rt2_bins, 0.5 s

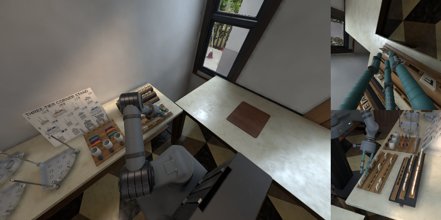R 454 -269 79, -3 -72 -70, -86 37 -35, 26. Base. Camera -1 118 820, 49 -42 -76, -65 -76 0

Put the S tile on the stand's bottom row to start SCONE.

0 130 119 117 128 128 128 204 128 128 128
